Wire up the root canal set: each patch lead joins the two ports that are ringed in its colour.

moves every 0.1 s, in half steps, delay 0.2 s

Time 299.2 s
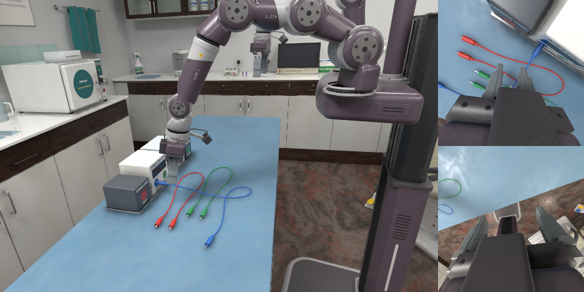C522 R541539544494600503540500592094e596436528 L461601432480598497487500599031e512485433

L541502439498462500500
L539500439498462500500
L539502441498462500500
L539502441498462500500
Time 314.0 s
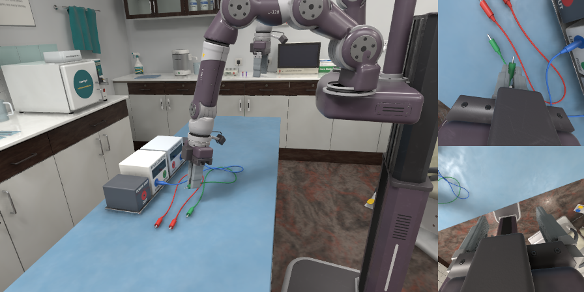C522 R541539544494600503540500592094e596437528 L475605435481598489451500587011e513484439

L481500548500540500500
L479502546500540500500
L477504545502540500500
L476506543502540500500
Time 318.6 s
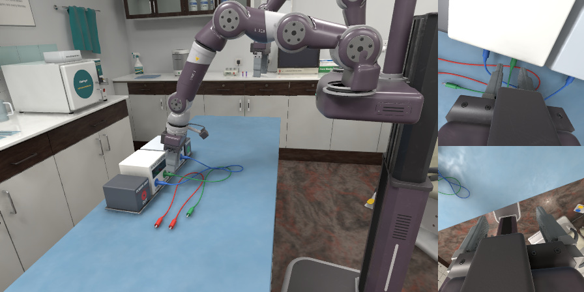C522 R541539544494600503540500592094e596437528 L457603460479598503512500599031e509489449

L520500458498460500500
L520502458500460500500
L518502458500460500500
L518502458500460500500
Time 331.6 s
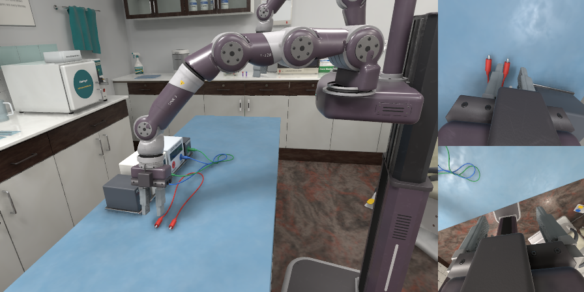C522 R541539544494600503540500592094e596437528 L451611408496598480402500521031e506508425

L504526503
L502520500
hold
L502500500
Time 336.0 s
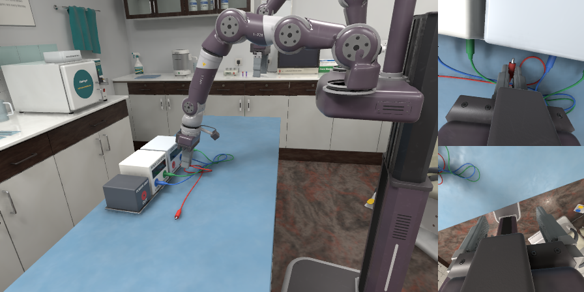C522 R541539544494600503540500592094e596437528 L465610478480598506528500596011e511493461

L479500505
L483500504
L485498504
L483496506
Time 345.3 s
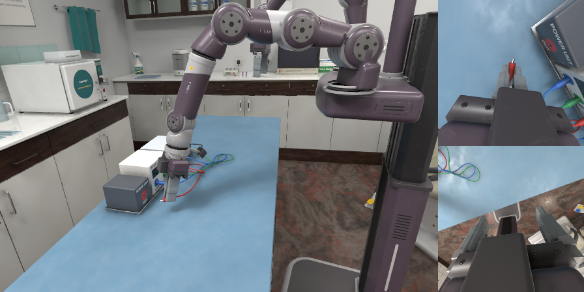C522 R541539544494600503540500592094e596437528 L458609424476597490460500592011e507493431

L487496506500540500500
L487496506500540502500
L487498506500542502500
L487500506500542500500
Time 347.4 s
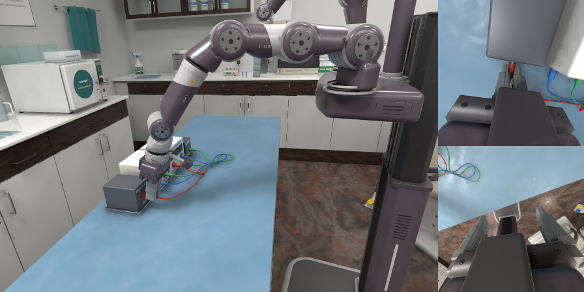C522 R541539544494600503540500592094e596437528 L445610428476597507528500596011e506502427

L475496507
L475498507
L479498505
hold
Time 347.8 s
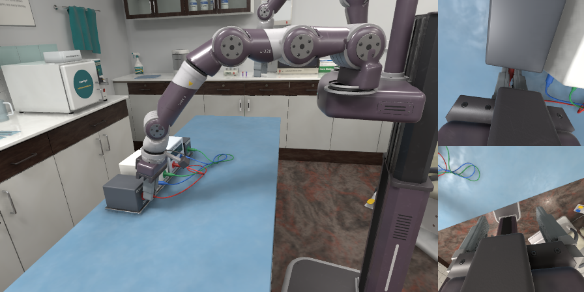C522 R542539544494600503540500592094e596437528 L443610429478597507528499596011e506505428

hold
hold
L490498503
L496498501
L500498500
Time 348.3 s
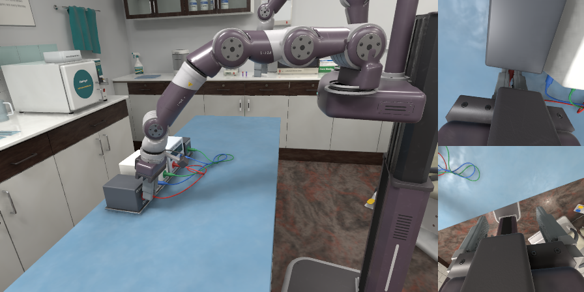C522 R542538544494600503540500592094e596437528 L443610429478597507528499596011e506507428

L502498500
L502498500
L502498500500500502521
hold
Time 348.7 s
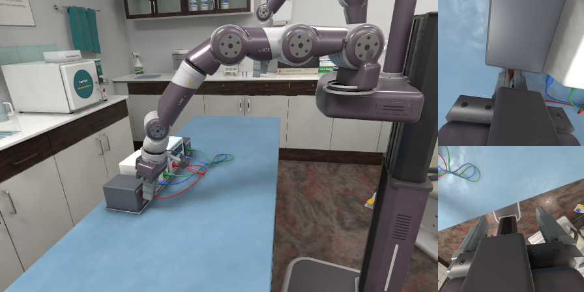C522 R541539544494600503540500592094e596437528 L443610429476597507528500596011e505504428

hold
hold
hold
hold
hold
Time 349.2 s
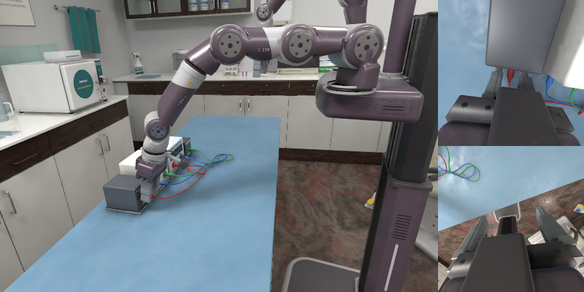C522 R541539544494600503540500592094e596437528 L442610429476597507528500596032e506504428

hold
L504496501
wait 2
L504498503
hold
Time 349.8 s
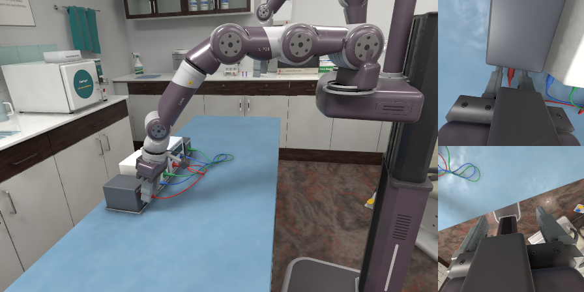C522 R541539544494600503540500592094e596437528 L443610428476597507528500596032e506504427

L504494501
L508480499
L514466498
L519462497
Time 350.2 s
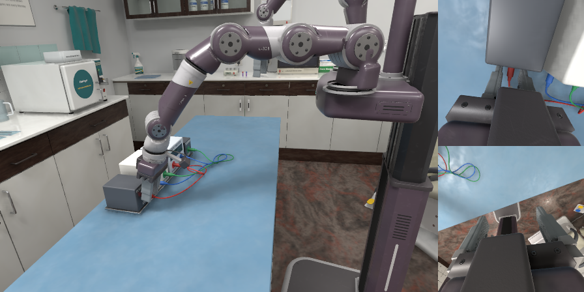C522 R541539544494600503540500592094e596437528 L443610429476597507528500596032e506503427

L523466495500500500540
L531462492500500500540
L544452490500500500533
L563442485
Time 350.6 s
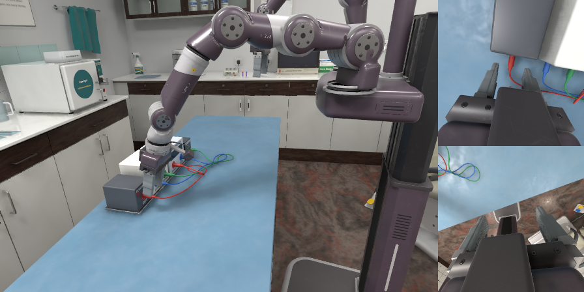C522 R541539544494600503540500592094e596437528 L447603428475597507528500596062e507495427

L575434480
L577436481
L571444484
L556458488
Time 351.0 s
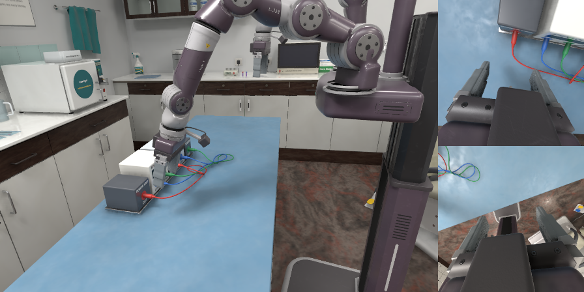C522 R541539544494600503540500592094e596437528 L459591424475596507527501596080e512479425

L540472491
L521484495
hold
L504498501
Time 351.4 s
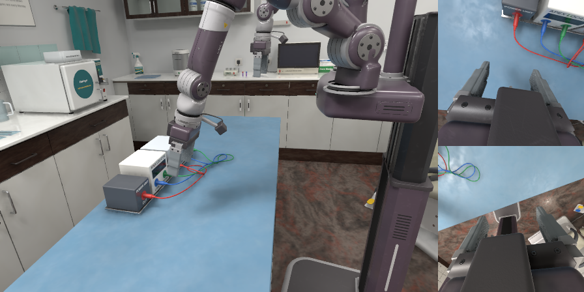C522 R541539544494600503540500592094e596437528 L469583421475597507528500596080e518467423

hold
hold
hold
hold
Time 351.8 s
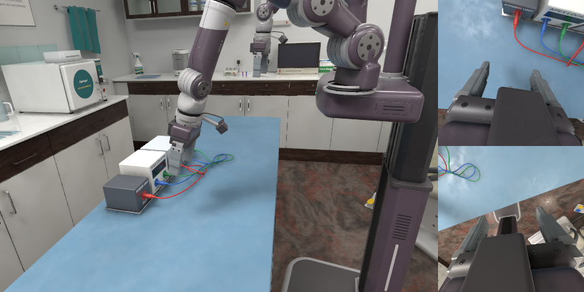C522 R541539544494600503540500592094e596437528 L469583421475597507528500596080e519466422

hold
hold
hold
hold
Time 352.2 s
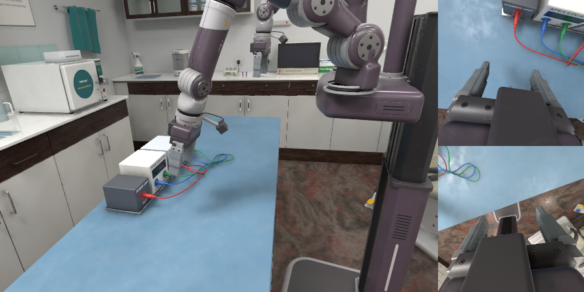C522 R541539544494600503540500592094e596437528 L469583421475597507528500596080e519466422

hold
hold
hold
hold
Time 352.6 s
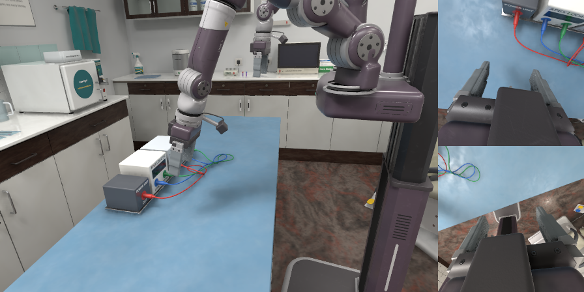C522 R541539544494600503540500592094e596437528 L469583421476597507528500596080e519466422

done
